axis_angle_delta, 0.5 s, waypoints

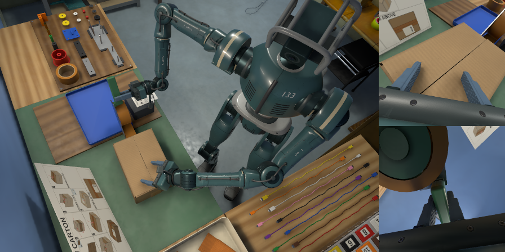R 390 -533 203, 89 -45 0, 38 74 55, 22. L 540 -219 119, 18 -78 -60, -97 -23 0, 80. Base. Camera 840 64 1268, -44 -22 -87, -60 80 11

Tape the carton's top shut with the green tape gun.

right position: 0.6 0.9 0.2; rotation: 0.83 -0.50 0.24 0.2; gripper: 0.0
left position: 0.0 0.2 -1.3; rotation: 0.92 0.39 0.02 1.4
base: 0.0 0.0 0.0
